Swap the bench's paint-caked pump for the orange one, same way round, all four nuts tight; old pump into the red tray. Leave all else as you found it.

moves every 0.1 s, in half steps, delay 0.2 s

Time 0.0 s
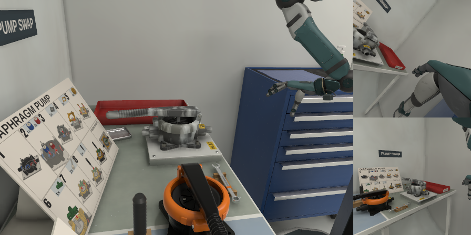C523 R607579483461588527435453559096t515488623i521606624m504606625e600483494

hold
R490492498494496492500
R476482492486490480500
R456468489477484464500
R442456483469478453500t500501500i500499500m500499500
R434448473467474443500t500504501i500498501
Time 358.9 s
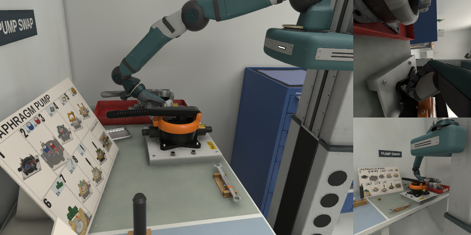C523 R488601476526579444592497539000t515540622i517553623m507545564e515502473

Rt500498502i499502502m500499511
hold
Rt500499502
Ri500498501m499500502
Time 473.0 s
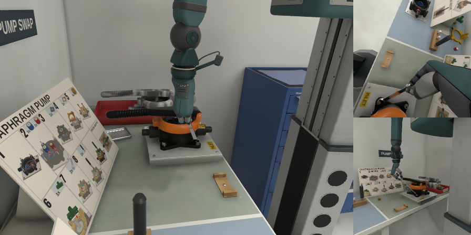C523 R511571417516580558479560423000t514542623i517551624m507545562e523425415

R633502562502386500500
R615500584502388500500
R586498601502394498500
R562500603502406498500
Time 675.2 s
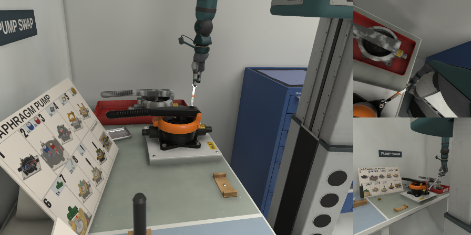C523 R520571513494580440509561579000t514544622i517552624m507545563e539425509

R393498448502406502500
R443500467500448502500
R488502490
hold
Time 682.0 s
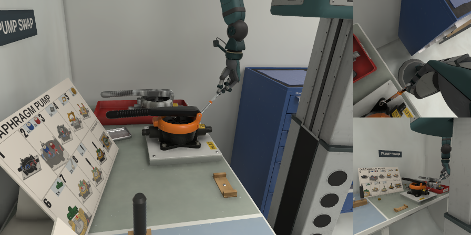C523 R547571492445580476573560533000t514544622i517552624m507545563e539428510

R369500570500384500500
R359500542500384500500
R358498510502386502500
R360498480502386502500
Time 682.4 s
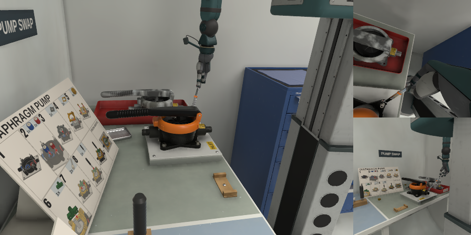C523 R527571511479580443528560575000t514544622i517552624m507545563e541424510

R365500450500386502500
R397502446500410500500
R451502467500454502500
R492502490500488502500
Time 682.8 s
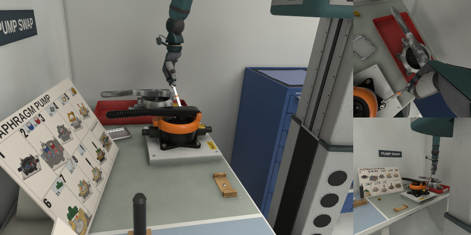C523 R497571507532580449458560568000t514544622i517552624m507545563e528431498

hold
hold
hold
R510502490500498502500
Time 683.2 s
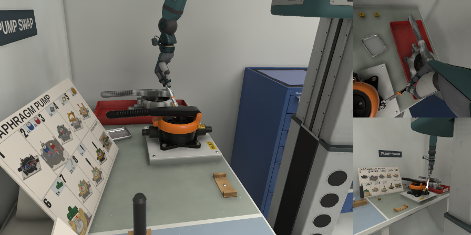C523 R495571505537580453450560562000t514544622i517552624m507545563e525432494

R520504482500496502500
R522510484
R516514488500500500500
R520510500500510502500
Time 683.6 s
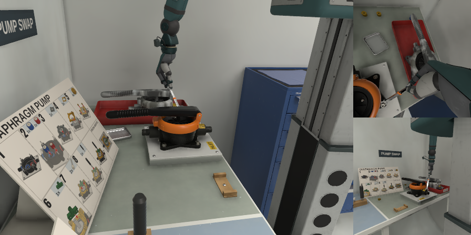C523 R497572503538580454449559562000t514544622i517552624m507545563e525431494

R530500509502524504500
R560498523502550504500
R593500530500576504500
R620504524498600502500
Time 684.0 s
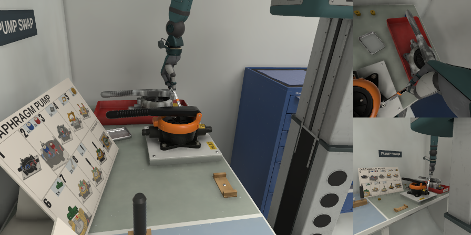C523 R501573504530582451455557568000t514544622i517552624m507545563e526431495

R632510506494612500500
R632510478494616500500
R625510450494618500500
R607508428494616500500
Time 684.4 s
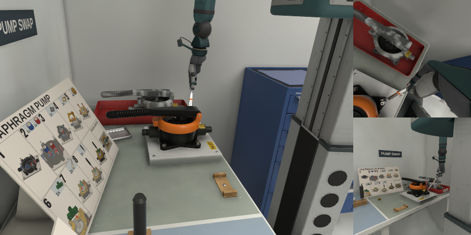C523 R520573508495582442501558582000t514544622i517552624m507545563e536426506

R588506410494616500500
R566504399494614500500
R546504389496608502500
R527502426498570502500
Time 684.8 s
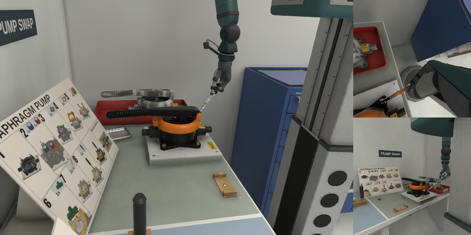C523 R543574494449579468565561546000t514544622i517552624m507545563e539429510

R512498476498524500500t505524488i506471483
R510488508498500498500
R512478518498494498500
R501480552498464498500
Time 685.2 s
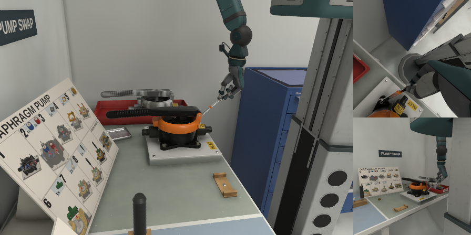C523 R547574483439579490577562517000t515544622i517552624m507545563e529435502

R474486596498426496500
R442492621498400496500
R412496620498388498500
R390498594500386500500
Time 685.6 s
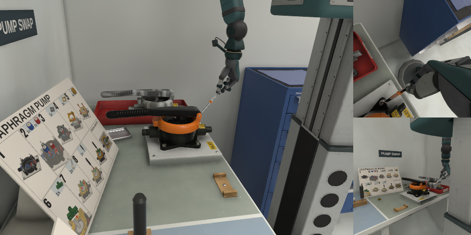C523 R545571496448580469568560541000t515544622i517552624m507545563e540427510

R371498562502384502500
R363498532502386502500
R356500509500386500500
R358500478500386500500
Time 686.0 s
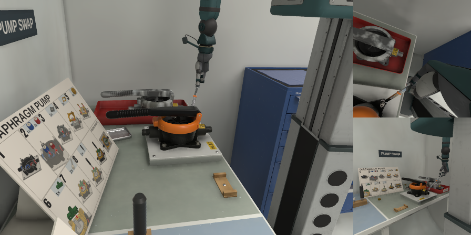C523 R523571512488580441517560578000t515544622i517552624m507545563e541424510

R369502446500386502500
R407502446500414502500
R457500469500458502500
R494500492
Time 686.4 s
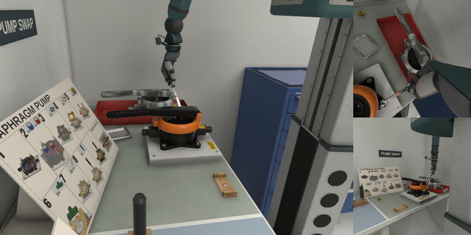C523 R497571506534580450455561566000t515544622i517552624m507545563e528430497

hold
hold
hold
R510504492500500502500
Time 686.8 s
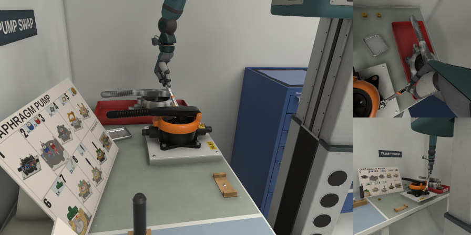C523 R495571505539580454449560561000t515544622i517552624m507545563e525432494

R522510490
R524514490500500502500
R520516492500502502500
R520510500500510502500
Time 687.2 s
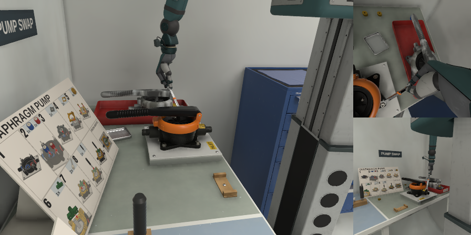C523 R497572503538580454448560562000t515544622i517552624m507545563e525432494

R528500508502522504500
R560498521502550504500
R595500528500578504500
R620504524498600502500
